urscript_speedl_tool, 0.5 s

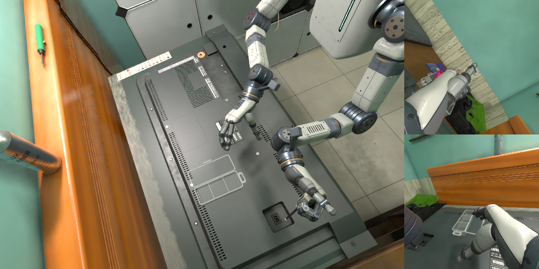R 26 738 301, 11 66 -75, -91 -23 -33, 96, tips 15 -12 123, 21 106 124, 4 106 125, -13 107 122, -28 104 102. L 134 613 45, -49 -10 -87, -87 0 49, 0, tips 66 -95 80, 23 -45 71, 5 -44 71, -12 -43 71, -29 -47 73. Camera 917, -13 90 41, 99 15 0

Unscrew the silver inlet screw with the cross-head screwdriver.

speedl(in_tool([0.000, 0.000, 0.000, 0.00, 0.00, 0.00]), a=5) # right
rq_move(0) # right
set_thumb([0.000, 0.000, 0.000]) # right
set_index([0.000, 0.000, 0.000]) # right
set_middle([0.000, 0.000, 0.000]) # right
set_ring([0.000, 0.000, 0.000]) # right
set_little([0.000, 0.000, 0.000]) # right
speedl(in_tool([0.004, -0.020, -0.001, 0.79, 0.03, 0.07]), a=5) # left
rq_move(255) # left
set_thumb([0.000, 0.000, 0.000]) # left
set_index([-0.001, 0.001, -0.002]) # left
set_middle([0.000, 0.002, -0.002]) # left
set_ring([0.000, 0.002, -0.002]) # left
set_little([0.000, 0.000, 0.000]) # left
